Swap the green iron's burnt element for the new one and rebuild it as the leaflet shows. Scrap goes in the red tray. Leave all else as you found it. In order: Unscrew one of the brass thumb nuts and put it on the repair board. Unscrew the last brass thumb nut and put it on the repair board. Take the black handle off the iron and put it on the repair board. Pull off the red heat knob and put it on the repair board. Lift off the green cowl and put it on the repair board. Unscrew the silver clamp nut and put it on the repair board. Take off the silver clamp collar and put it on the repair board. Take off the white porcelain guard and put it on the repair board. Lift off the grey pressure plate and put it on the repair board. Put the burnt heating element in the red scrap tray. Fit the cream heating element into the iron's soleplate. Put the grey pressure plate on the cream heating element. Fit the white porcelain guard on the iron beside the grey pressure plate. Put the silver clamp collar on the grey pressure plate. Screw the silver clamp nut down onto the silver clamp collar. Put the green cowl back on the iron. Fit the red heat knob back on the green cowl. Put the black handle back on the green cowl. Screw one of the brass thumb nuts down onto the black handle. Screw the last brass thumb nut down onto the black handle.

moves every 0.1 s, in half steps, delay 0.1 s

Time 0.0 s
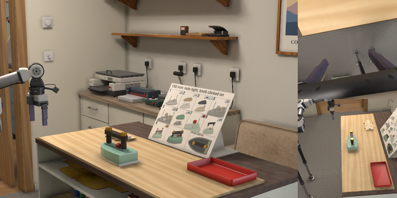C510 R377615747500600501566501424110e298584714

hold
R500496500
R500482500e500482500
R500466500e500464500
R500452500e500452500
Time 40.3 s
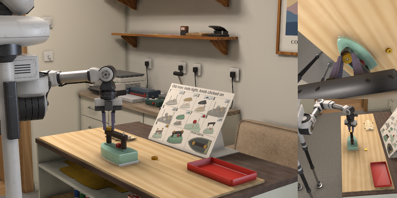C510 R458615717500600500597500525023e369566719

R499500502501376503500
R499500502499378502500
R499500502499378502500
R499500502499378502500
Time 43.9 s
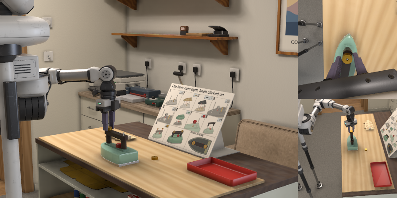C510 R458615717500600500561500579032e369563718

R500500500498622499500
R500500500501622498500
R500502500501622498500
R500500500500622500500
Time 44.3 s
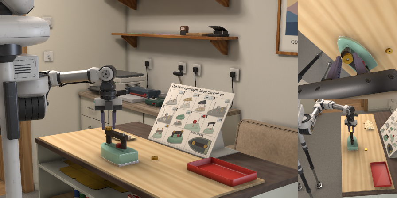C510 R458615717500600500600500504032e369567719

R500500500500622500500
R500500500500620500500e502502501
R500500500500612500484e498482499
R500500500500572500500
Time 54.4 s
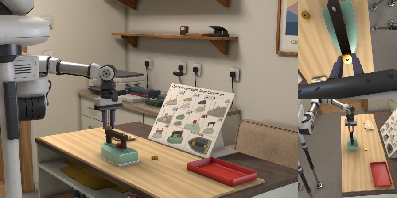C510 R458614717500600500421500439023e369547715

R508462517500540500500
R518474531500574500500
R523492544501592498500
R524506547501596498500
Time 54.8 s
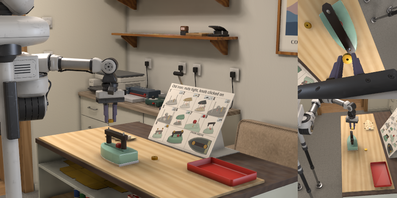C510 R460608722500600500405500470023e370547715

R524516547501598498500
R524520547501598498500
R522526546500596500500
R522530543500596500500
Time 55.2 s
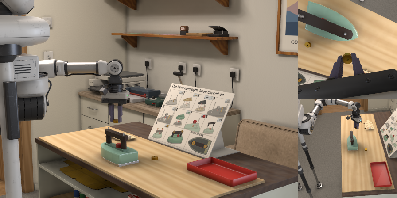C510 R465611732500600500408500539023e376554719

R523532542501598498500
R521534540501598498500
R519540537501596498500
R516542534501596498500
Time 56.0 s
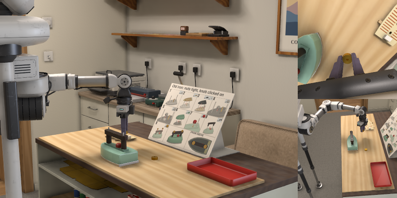C510 R472628747500600500522500598023e386568723

R506554513500596500500
R504554508500590500500
R502548504500558500500
R500538500501524498500
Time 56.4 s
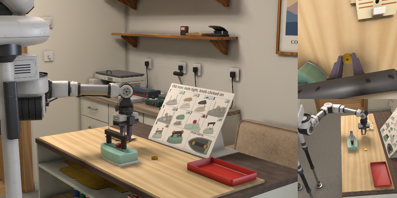C510 R473639749500600500577500564023e388574724

R498526499
R500516500500500500515
hold
hold
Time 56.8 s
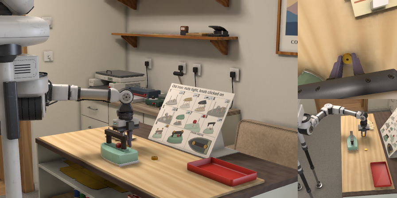C510 R473644749500600500580500561023e388577724

hold
hold
hold
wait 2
R500480500
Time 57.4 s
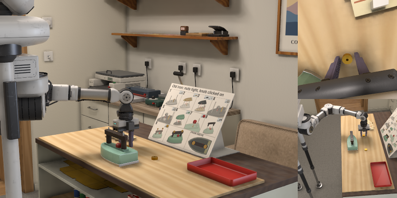C510 R473644749500600500579500561038e388577724

R499454497
R498424492e496468499
R495408482500500500503
R493404464
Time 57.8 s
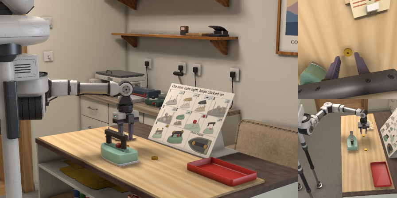C510 R473633748500600500579500561038e388573724

R490410446500500500504
R488420427
R485434413
R482450404
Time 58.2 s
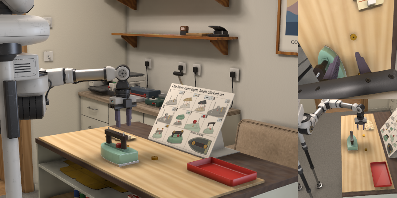C510 R471615736501600500579499561042e383563723

R481464401
R483480407
R485494413
R489508430
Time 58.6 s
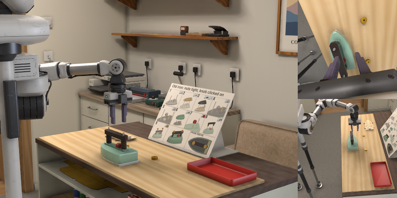C510 R468608716501600501579499561042e379558721

R491516448
R494520470
R497518486
R501510496
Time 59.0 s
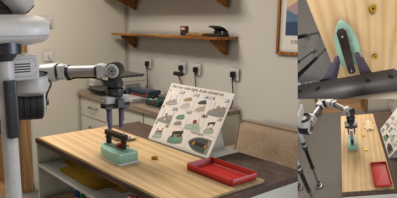C510 R466611707500600500579499561042e378558721

R501504498
hold
hold
R500514500
R500528500
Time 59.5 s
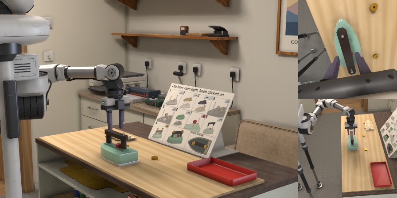C510 R466612706501600500579500561042e378559721

R500532500
R500528500
R500520500
R502512501
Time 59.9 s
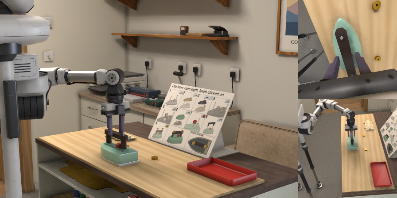C510 R466618706500600500579500561042e378562721

R500506500
hold
hold
R500500500500500500475
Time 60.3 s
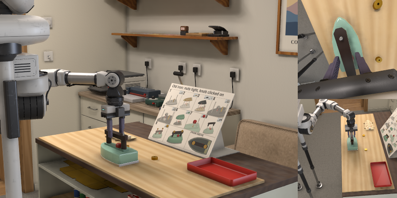C510 R466620706501600500579500561042e378563721

hold
hold
hold
hold
hold
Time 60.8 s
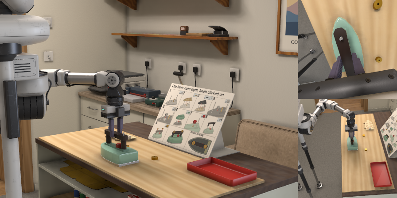C510 R466620706501600500579500561026e378563721

hold
hold
R500480500
R500458500
R500440500
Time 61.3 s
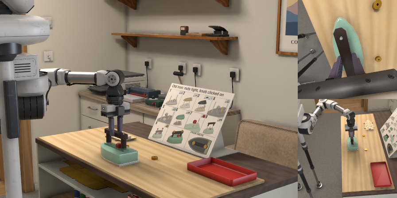C510 R466617706500600500579500561025e378562721

R500432500
R500430500
R505432503
R529442522
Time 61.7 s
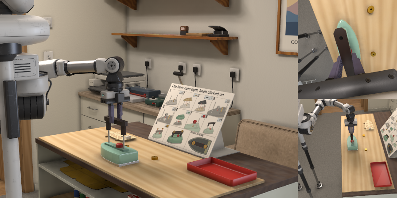C510 R466603706501600500579500561025e378555720

R554456541
R574482554
R580506560
R582524561
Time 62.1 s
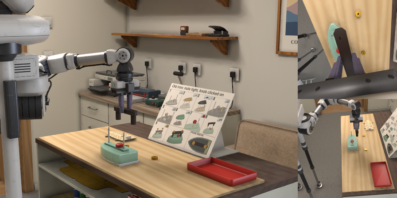C510 R478596715500600499579500561025e388551721

R580534560
R578544556
R573550556
R568560553
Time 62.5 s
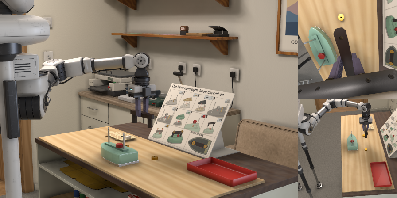C510 R494604727500600499579501561025e404554723

R563570546
R553578540
R539582531
R526578519
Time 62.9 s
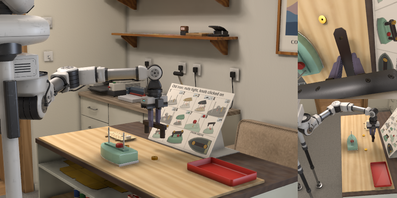C510 R506618737500600499579500561025e417562722

R512570511
R505556503
R502542501500500500500
R500526500
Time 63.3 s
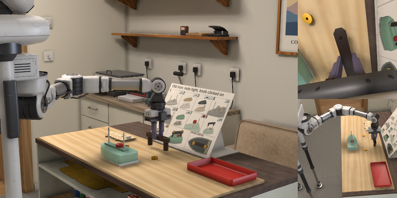C510 R509631739500600500579500561025e421569722

R500516500500500500517
hold
hold
hold
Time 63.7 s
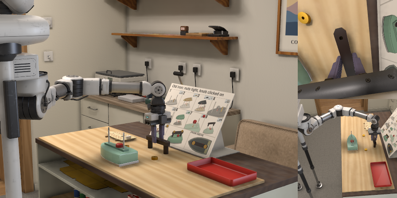C510 R509634739500600500579500561035e421571722

hold
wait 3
R500472500e500494500
R495442497
R479426481
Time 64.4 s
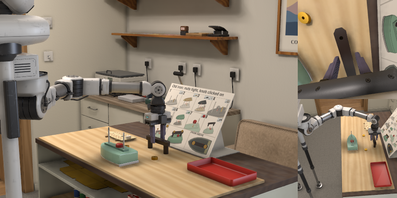C510 R509633739500600500579500561042e421571722

R458428462
R439446443
R427464432
R422480426
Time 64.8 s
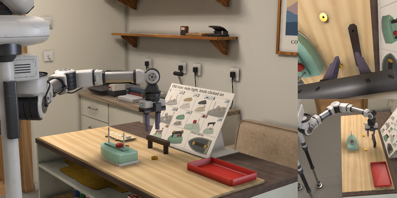C510 R501619732501600500579499561042e412563723

R420488425
R420498425
R423506428
R431512435
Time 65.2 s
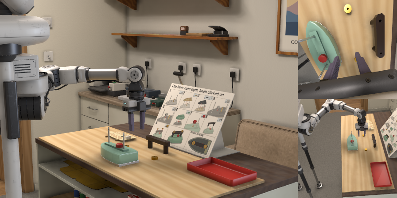C510 R485616716501600501579499561042e396561724

R439518443
R453524455
R466526468
R481524482
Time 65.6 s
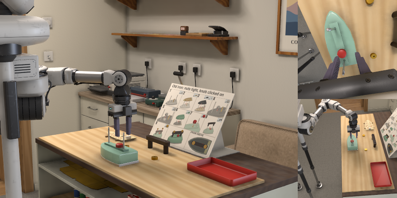C510 R473619704501600500579499561042e385561722

R491520492
R498512496
hold
hold
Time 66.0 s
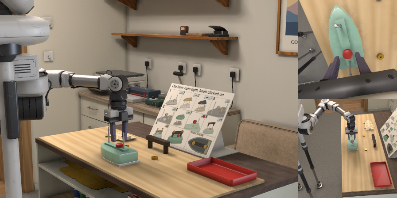C510 R470623702500600500579500561042e383563722

hold
R502518501
R502532501e503520502
R500532500e506522502
R500520500
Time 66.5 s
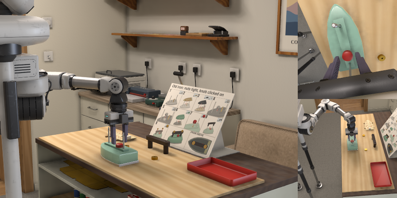C510 R470626702500600500579500561042e383565723

R500510500
hold
hold
R500500500502500501479
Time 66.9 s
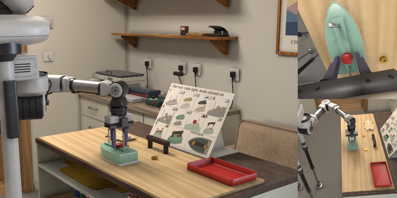C510 R470629702500600500579500561042e383567723

hold
hold
hold
hold
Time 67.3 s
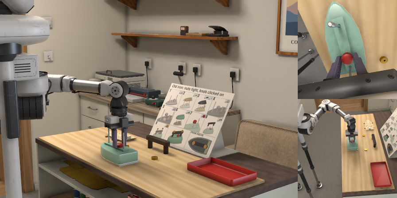C510 R470629702500600500579500561030e384567723

hold
R500500500500498500491
hold
hold
R500480500
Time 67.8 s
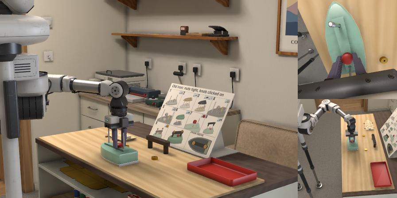C510 R470629702500600500579500561029e384567723

R505462503
R531458518
R563474535
R587500546
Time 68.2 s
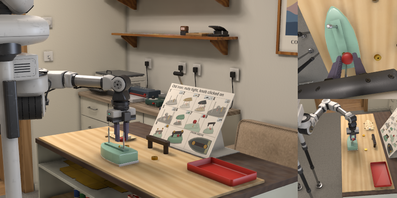C510 R474623704500600500579500562029e386564723

R592524549500502500500
R584546546
R573560541
R551568529
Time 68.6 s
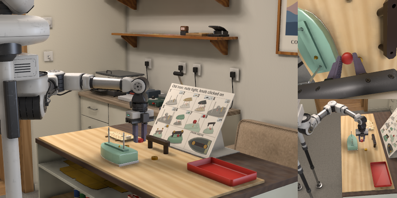C510 R492629714499600500579501561029e402566724

R529566517
R512556508
R503542502
R502528501
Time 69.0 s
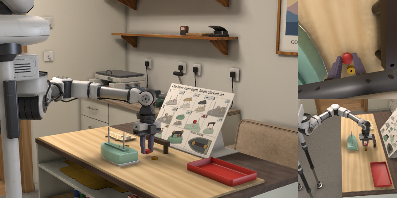C510 R498641717499600500579500561029e409572724

R500518500500500500514
hold
hold
hold
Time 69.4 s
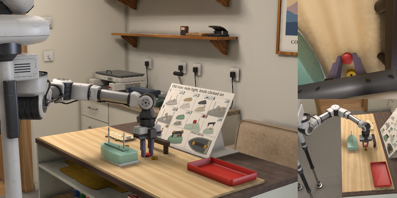C510 R498644717500600500579500561029e410574724

hold
hold
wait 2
R500478500
R496452499e492484502
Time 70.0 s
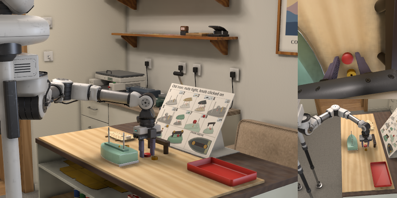C510 R498644717500600500579500561043e410574724

R478426493
R457416486500500500497
R430426475
R413444469
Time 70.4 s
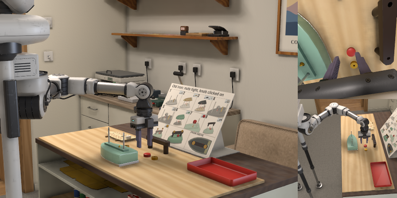C510 R493631716500600500579500561043e405568724

R408466465
R414482467
R427498473
R444508480
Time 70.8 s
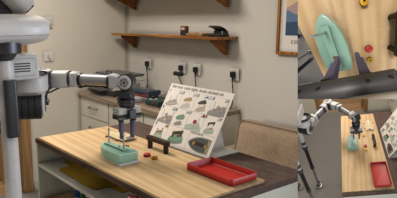C510 R476622709500600501579499561040e387563723

R466516487
R481518492
hold
R498504499
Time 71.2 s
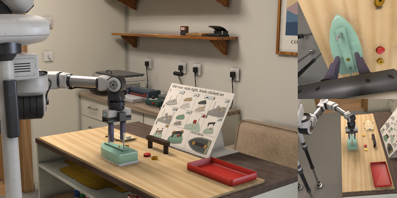C510 R467625706500600500579500561040e379564722

hold
hold
R500518500
R500532500
R500532500
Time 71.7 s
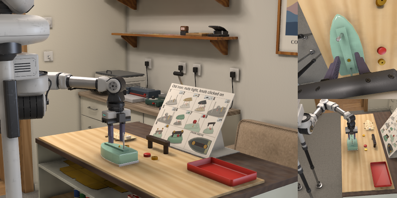C510 R467626706500600500579500561040e379565722

R500520500
R500510500
hold
hold
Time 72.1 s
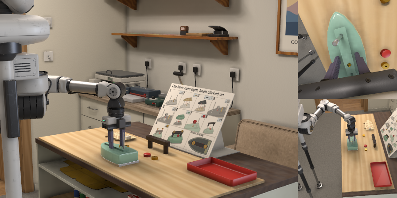C510 R467631706500600500579500561040e380567722

R500500500500498500478
hold
hold
hold
hold
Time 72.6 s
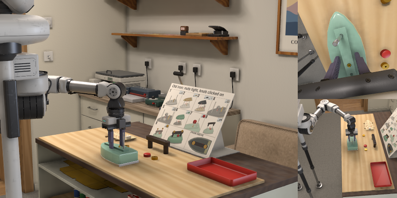C510 R467631706500600500579500561040e380567722

hold
hold
hold
R500476500
R500450500
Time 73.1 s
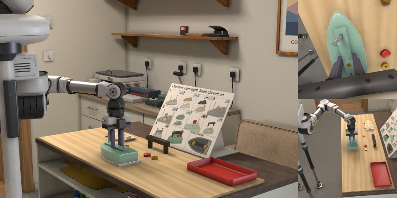C510 R467631706500600500579500561026e380567722

R500428500
R500418500
R500416500
R500416500
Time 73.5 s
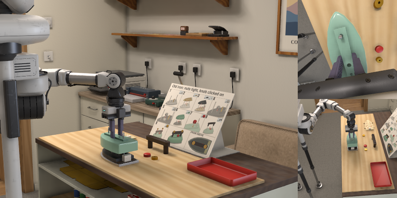C510 R467618706500600500579500561026e379561721

R500418500e502470494
R505420496e506470494
R524428478
R549440456500502500500
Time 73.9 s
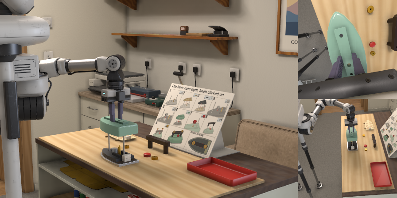C510 R467601705500600500579500562026e380554720

R566462436
R574482429
R577498427
R577508427
